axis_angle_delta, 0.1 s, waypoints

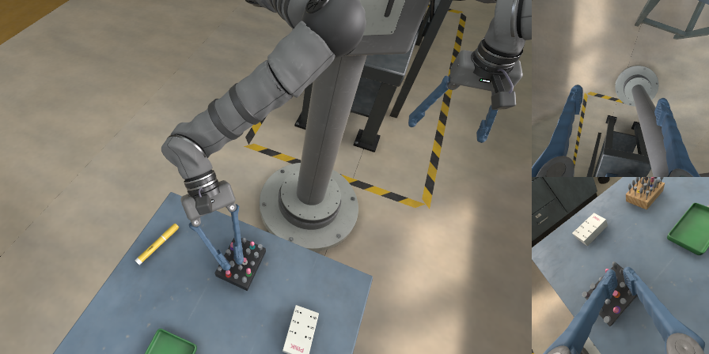R 620 -351 74, 65 27 -71, 37 -93 0, 12. L 416 121 230, 0 0 -100, -37 -93 0, 124. Camera 860 -294 734, -56 4 -83, 7 100 0

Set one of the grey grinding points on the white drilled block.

right position: 0.0 0.0 -1.3; rotation: 0.09 0.11 0.99 0.2
left position: 0.0 -0.1 0.0
